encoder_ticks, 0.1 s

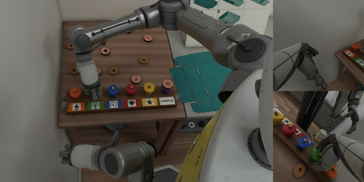R joints 51 48 -61 93 105 -81 -90, 543 -194 847, 1 1 -100, -72 69 0, 48, tips 13 18 134, 26 83 135, 7 83 135, -11 43 71. L joints 2 7 -57 134 -34 -105 80, 410 46 926, 19 -29 -94, -86 -51 -2, 104, tips 9 10 133, 25 -112 135, 6 -113 135, -11 -113 131. Torso joints 791. Base. Camera 202 209 1718, 19 -48 -86, -88 -47 7
2627,2590,1355,3105,3239,1124,1024,48,13,18,134,26,83,135,7,83,135,-11,43,71,2067,2128,1404,3568,1663,855,2954,104,9,10,133,25,-112,135,6,-113,135,-11,-113,131,791,0,0,2048

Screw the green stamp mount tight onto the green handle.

2663,2547,1329,3061,3239,1021,889,48,13,19,134,26,84,135,7,83,135,-11,43,71,2067,2127,1403,3568,1662,854,2954,104,9,10,133,25,-112,135,6,-113,135,-11,-113,131,791,0,0,2048
